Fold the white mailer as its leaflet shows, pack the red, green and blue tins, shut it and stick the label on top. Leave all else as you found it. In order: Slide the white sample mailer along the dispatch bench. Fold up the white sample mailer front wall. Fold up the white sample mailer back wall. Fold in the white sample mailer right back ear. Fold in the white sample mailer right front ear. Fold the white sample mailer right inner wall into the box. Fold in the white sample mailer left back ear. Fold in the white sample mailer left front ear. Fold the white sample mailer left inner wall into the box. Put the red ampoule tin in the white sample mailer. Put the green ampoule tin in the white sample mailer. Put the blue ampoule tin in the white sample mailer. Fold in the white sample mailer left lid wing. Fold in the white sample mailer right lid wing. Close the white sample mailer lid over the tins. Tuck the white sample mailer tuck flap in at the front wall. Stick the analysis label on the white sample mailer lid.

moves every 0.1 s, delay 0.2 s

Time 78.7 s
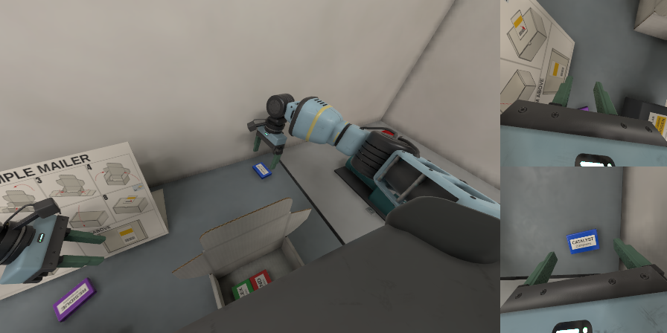C546 R512624373480597487448500585106e574571323 L411612284543588520542500409040e361552202

R496498496511500484500
hold
hold
hold
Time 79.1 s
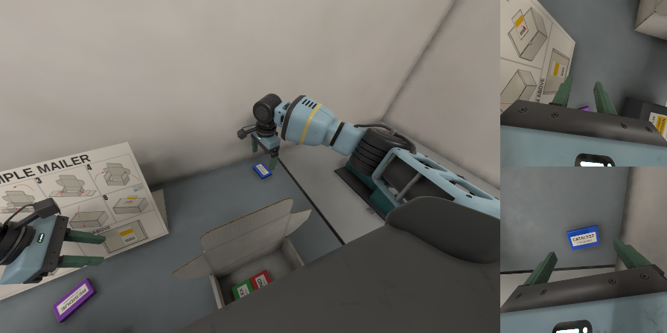C546 R512624371500600501448499585106e572569323 L412612284543588520542500409040e362552201

hold
hold
R500501499
hold
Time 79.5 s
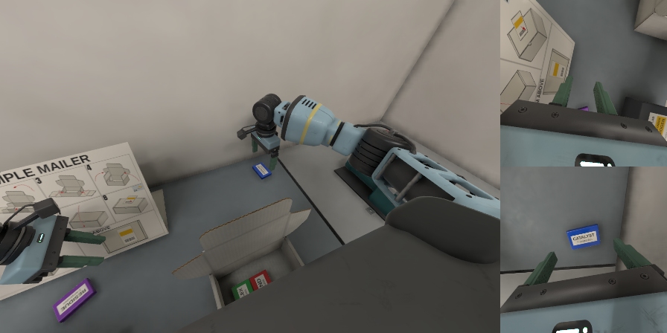C546 R512624371499600500448499585106e572569323 L411612284543588520542500409040e362552201

R500501500
hold
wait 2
R502515501
R503529502500501499500
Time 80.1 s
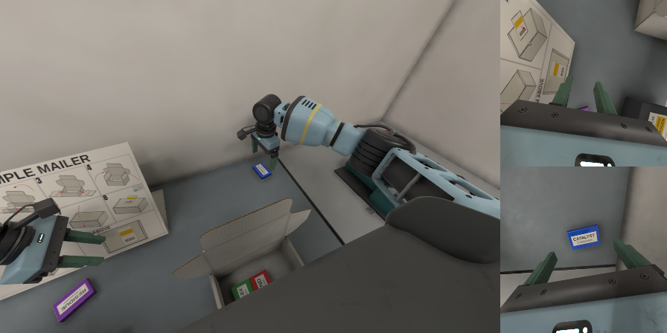C546 R511624371499600500448499585106e572569323 L411612284543588520542500409040e362552201

R503532502
R501526502
R501521501
R500517500
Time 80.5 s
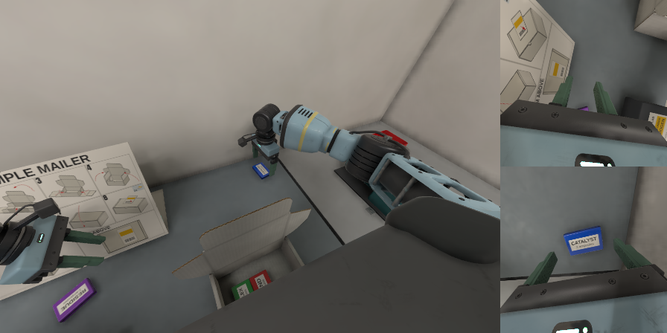C546 R512633372500600500448500586106e571573322 L411612284543588520542500409040e362552201

R500509500
hold
hold
R500500500500500500476
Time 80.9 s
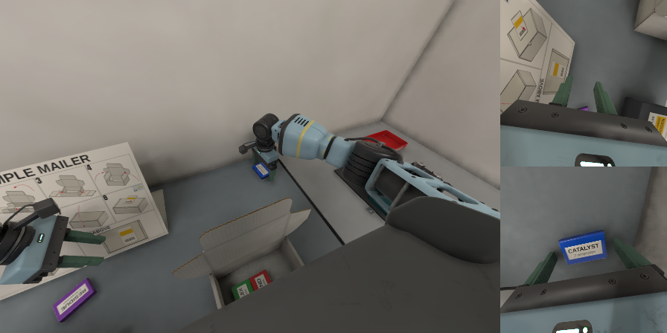C546 R512641372500600500448500586106e570576321 L411612284543588520542500409040e362552201

hold
hold
hold
R500500500500500500475
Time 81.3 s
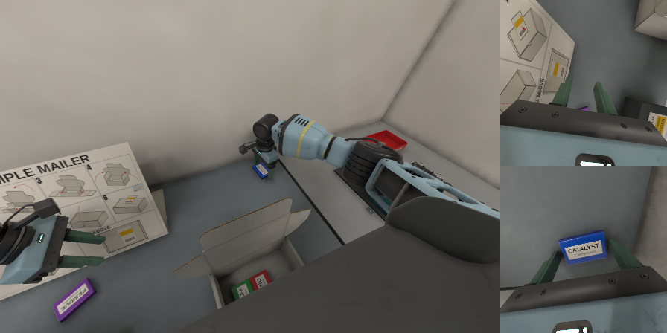C546 R512641372500600500448500586084e570576321 L411612284543588520542500409040e362552201

hold
hold
hold
R500500500500500500490
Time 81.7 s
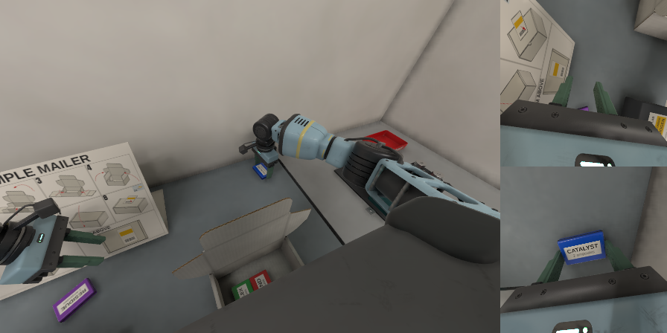C546 R512641372500600500448500586074e570576321 L411612284543588520542500409040e362552201

R500500500500500500490
R500500500500500500490
hold
R500497500
R500484500e504491503
R500469500e507484505
R500460500
R500458499
R501457500
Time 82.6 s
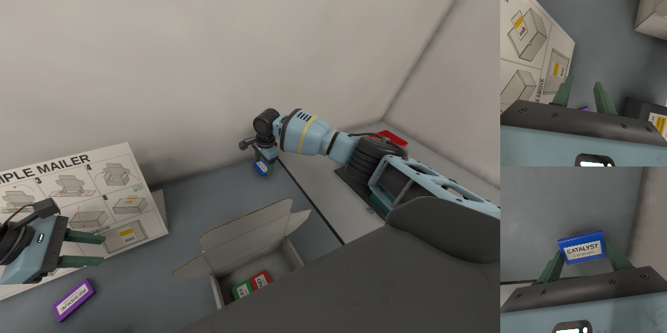C546 R512634372500600501448499586074e571573322 L411612284543588520542500409040e362552201

R500460500
R500475500
hold
hold
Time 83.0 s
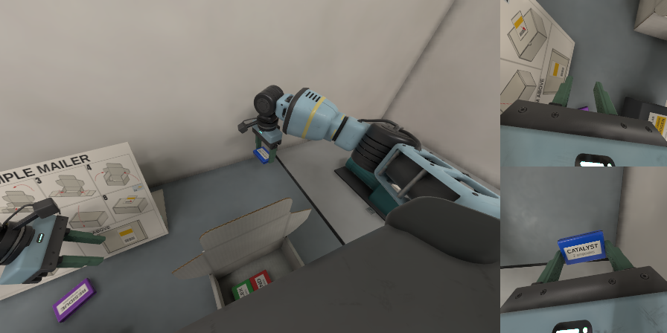C546 R513614372500600501448499586074e573565324 L411612284543588520542500409040e362552201

hold
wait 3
R501500500
hold
hold
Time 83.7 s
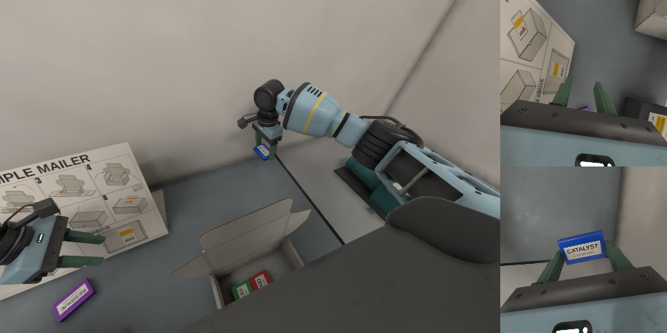C546 R513614372500600500448500586074e573565324 L411612284543588520542500409040e362552201

hold
B497499500
B489496500
B478492500
R502498498500500501500 B466488500
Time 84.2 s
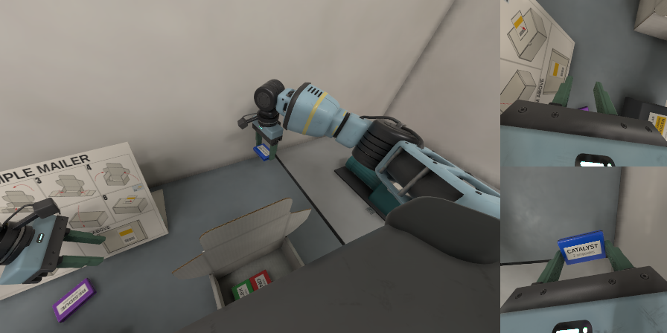C546 R513614372500600500448500586074e574565323 L412612283543588520542500409040e363552200

B456484500
B448481500
B443479500
B440478500
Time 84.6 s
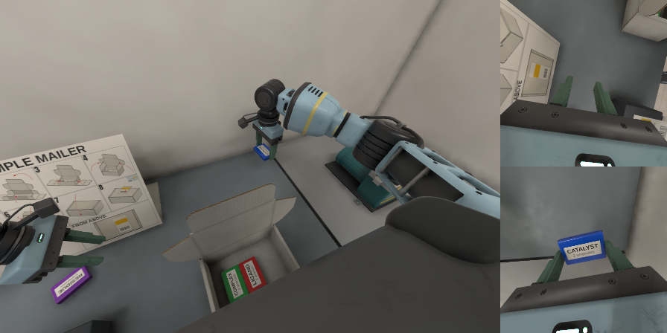C546 R513614372500600500448500586074e575565321 L412612284543588520542500409040e364552199

B440478500
B441479501
B446481501
R499500500 B452483500
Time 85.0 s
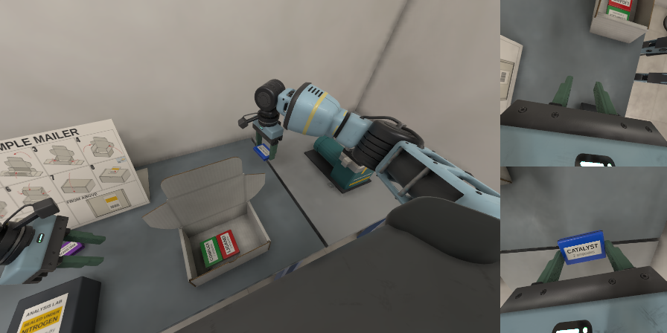C546 R513614372500600500448500586074e573565324 L411612284543588520542500409040e362552201

B461486500
B471489500
B482493500
hold
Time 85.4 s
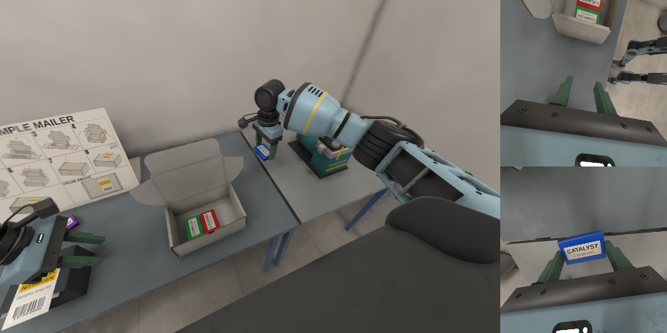C545 R513613372499600500448499586074e573565324 L411612284542588520542500409040e361552202

hold
R498500497 B500500500
R498491475500503500500
R497483450500505500500
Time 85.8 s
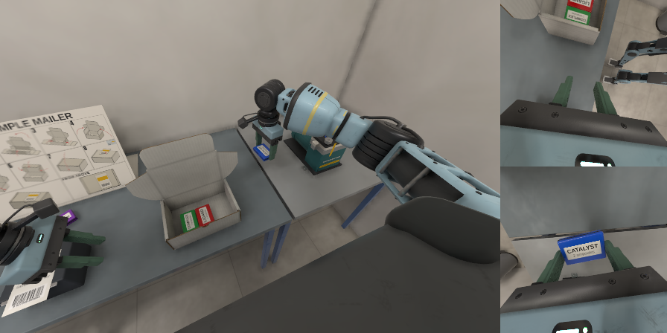C546 R513614372500600500448500586074e574565323 L411612284543588520542500409040e362552201

R487487438500505500500
R474497437499504499500e499508498
R463504442499503499500e482509501
R455506445499503500500e468511502
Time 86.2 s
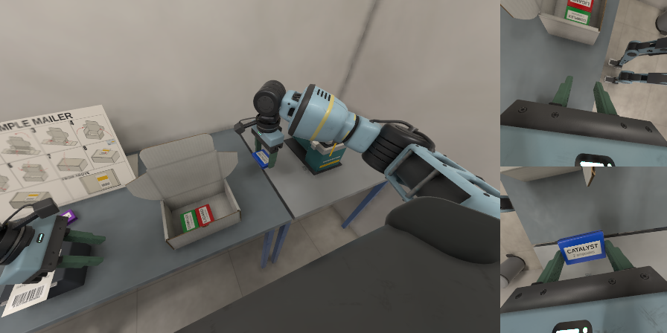C546 R509609351500600501454499589074e578568322 L411612284543588520542500409040e361552201

R448507450499503500500e456512501
R445509457e449511499
R449516477500501500500e453509497
R458525497
